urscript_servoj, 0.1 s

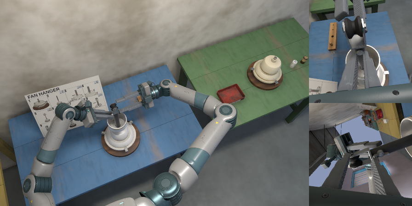R joints 73 87 -86 101 4 57 15, 537 -373 389, 32 95 -1, -47 16 -87, 49. L joints 74 -10 -56 73 88 -80 145, 552 -314 341, -23 -67 -70, -95 32 0, 12. Torso joints 689. Base. Camera -59 -17 1655, 34 -34 -88, -69 -73 2
servoj([1.2793, 1.5161, -1.5072, 1.7653, 0.0737, 1.0005, 0.2615]) # right
rq_move(158) # right
servoj([1.2872, -0.1683, -0.9855, 1.2654, 1.5299, -1.3980, 2.5380]) # left
rq_move(231) # left
set_torso([0.689])
set_base([0.000, 0.000, 0.0000])

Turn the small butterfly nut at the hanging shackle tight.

servoj([1.2717, 1.4702, -1.5030, 1.6920, 0.0764, 1.0270, 0.2556]) # right
rq_move(159) # right
servoj([1.2876, -0.1697, -0.9862, 1.2648, 1.5329, -1.4009, 2.5333]) # left
rq_move(255) # left
set_base([0.000, 0.000, -0.0003])
